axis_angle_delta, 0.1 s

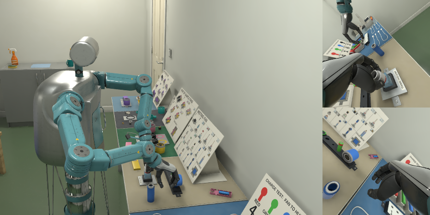R 482 -301 133, 0 0 -100, 97 26 0, 28, tips 16 25 124, 24 68 125, 6 68 125. L 388 -69 80, 0 0 -100, -41 91 0, 24, tips 16 -28 124, 26 -67 125, 5 -68 125. Base. Camera 440 -1494 920, 1 94 -34, 100 0 2

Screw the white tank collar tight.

right position: 0.0 0.0 0.0; gripper: 2.8; thumb: 0.0 -0.1 0.0; index: 0.0 0.0 0.0; middle: 0.0 0.0 0.0
left position: 0.1 -0.1 0.0; rotation: -0.04 0.00 -1.00 16.9; gripper: 1.0; thumb: 0.2 -3.1 -1.3; index: -0.4 1.6 -0.5; middle: 0.0 1.5 -0.6
